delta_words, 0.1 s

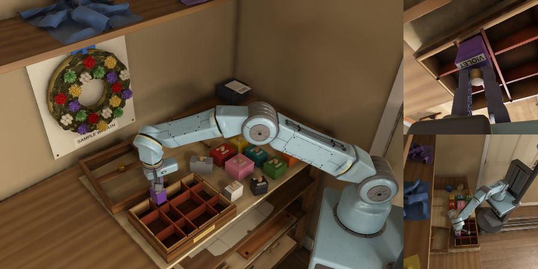R -153 881 880, 1 100 0, 89 -1 46, 14. Camera 1015, 0 60 80, 100 0 0

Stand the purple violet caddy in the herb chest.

R down 15 close 14
